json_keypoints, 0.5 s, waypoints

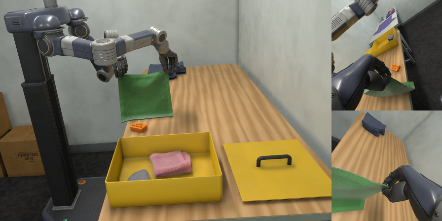R 566 -24 233, 1 3 -100, 35 94 3, 0, tips 17 43 122, 21 58 126, 3 55 125, -13 51 122, -28 53 109. L 310 -22 232, 6 -20 -98, -30 93 -21, 0, tips 16 -47 121, 21 -55 124, 4 -57 124, -12 -54 121, -28 -56 109. Base. Camera 609 -1552 639, -4 93 -38, 100 1 -8
{"right": {"points": [564.4, -27.3, 353.3, 562.3, -33.6, 233.1, 569.3, -14.8, 233.6], "thumb": [16.9, 42.6, 122.4], "index": [20.9, 58.3, 125.8], "middle": [3.5, 55.3, 125.1], "ring": [-12.5, 51.4, 122.0], "little": [-27.9, 53.4, 109.0]}, "left": {"points": [302.1, 2.1, 349.9, 306.6, -12.3, 230.4, 312.6, -30.9, 234.6], "thumb": [16.4, -46.9, 120.9], "index": [21.3, -55.3, 123.7], "middle": [3.8, -56.7, 124.0], "ring": [-12.3, -53.8, 121.3], "little": [-28.0, -55.7, 109.3]}, "base": [0.0, 0.0, 0.000]}

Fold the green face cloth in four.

{"right": {"points": [565.0, 2.5, 329.2, 561.8, -6.1, 209.1, 568.7, 12.8, 209.2], "thumb": [17.5, 55.8, 117.0], "index": [20.2, 46.5, 121.6], "middle": [4.3, 50.8, 123.3], "little": [-27.8, 53.4, 109.0]}, "left": {"points": [302.6, 26.7, 325.9, 307.0, 14.2, 206.2, 313.1, -4.5, 210.1], "thumb": [17.6, -55.8, 116.9], "index": [20.6, -49.9, 121.9], "middle": [4.2, -53.0, 122.4], "ring": [-12.3, -54.6, 121.3], "little": [-27.9, -55.7, 109.3]}}
